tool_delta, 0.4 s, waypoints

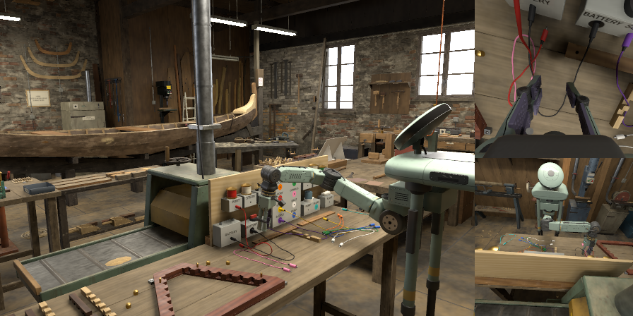R 118 575 1606, -10 99 7, 55 0 84, 45. Base. Camera 698, 0 16 99, 100 2 0

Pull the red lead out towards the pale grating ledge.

R462487485504486441500 B500500500
